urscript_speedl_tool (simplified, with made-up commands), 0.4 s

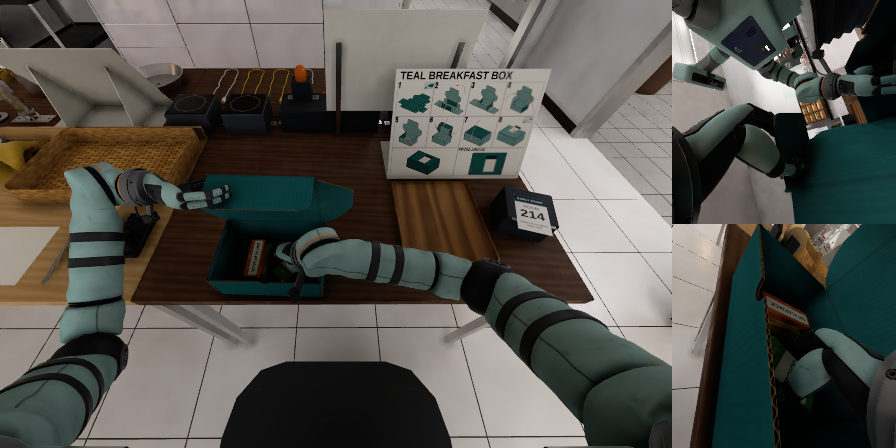R -108 556 258, 0 100 1, -77 0 64, 42, tips 12 13 104, 17 68 105, 3 68 105. L -215 339 317, 81 25 53, -59 36 73, 38, tips 13 -15 104, 18 -65 105, 4 -65 105. Base. Head 0 47. Camera 1351, 0 82 57, 100 0 0

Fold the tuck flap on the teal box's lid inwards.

right: speedl(in_tool([0.000, 0.000, 0.000, 0.00, 0.00, 0.00]), a=5)
right: rq_move(169)
right: set_thumb([0.000, 0.000, 0.000])
right: set_index([0.000, 0.000, 0.000])
right: set_middle([0.000, 0.000, 0.000])
left: speedl(in_tool([-0.018, 0.022, -0.042, -0.03, 0.06, -0.67]), a=5)
left: rq_move(181)
left: set_thumb([-0.001, 0.001, 0.000])
left: set_index([0.001, 0.002, 0.000])
left: set_middle([0.000, 0.006, 0.000])
set_base([0.000, 0.000, 0.000])
set_head([0.00, 0.00])
